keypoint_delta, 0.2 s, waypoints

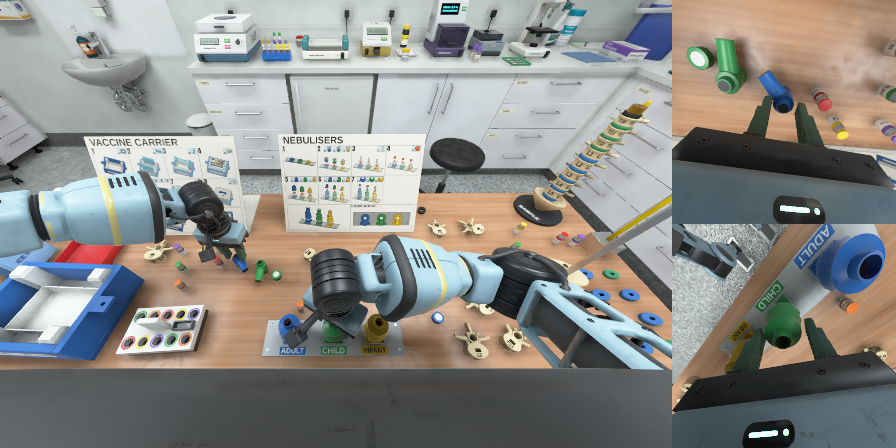R -3 510 143, -1 100 -1, -84 0 54, 56. L -284 543 336, 0 100 0, -99 0 11, 33. Base. Head 0 50. Camera 592, 0 77 64, 100 0 0

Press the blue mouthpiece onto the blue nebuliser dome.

R500500500500500500500500500 L500500500525500497475500503
